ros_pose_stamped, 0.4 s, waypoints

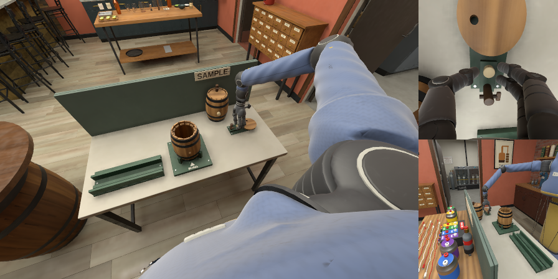R 717 -632 45, -9 3 -100, -98 19 10, 36, tips 0 -30 177, 15 28 178, -15 28 178. Base. Camera 123 -48 890, 54 -30 -79, -50 -87 0
pose: {position: {x: 0.7173, y: -0.6318, z: 0.0448}, orientation: {x: 0.637, y: -0.770, z: -0.039, w: 0.027}}
gripper: {position: 0.0362}
thumb: {thumb_x: 0.0000, thumb_y: -0.0304, thumb_z: 0.1768}
index: {index_x: 0.0152, index_y: 0.0282, index_z: 0.1779}
middle: {middle_x: -0.0152, middle_y: 0.0284, middle_z: 0.1781}
base: {forward: 0.0000, left: 0.0000, turn_left: 0.000}

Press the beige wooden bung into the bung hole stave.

pose: {position: {x: 0.7177, y: -0.6312, z: 0.0407}, orientation: {x: 0.637, y: -0.770, z: -0.038, w: 0.026}}
gripper: {position: 0.0261}
thumb: {thumb_x: 0.0000, thumb_y: -0.0214, thumb_z: 0.1768}
index: {index_x: 0.0152, index_y: 0.0202, index_z: 0.1779}
middle: {middle_x: -0.0152, middle_y: 0.0204, middle_z: 0.1781}
